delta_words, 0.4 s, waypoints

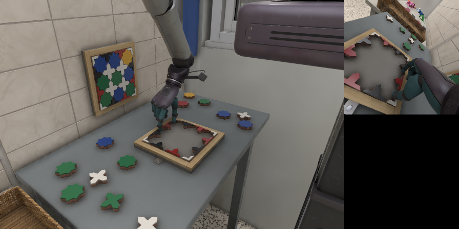R -19 411 714, 0 100 0, -60 0 -80, 42, tips 15 8 124, 14 86 126, 7 43 74, -10 40 65, -21 39 59. Base. Camera 449, 0 47 89, 100 1 0

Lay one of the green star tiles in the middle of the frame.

R left 123 up 29 near 90 ccw 3 open 1t500499500i500500500m500500500r500500500l500500501
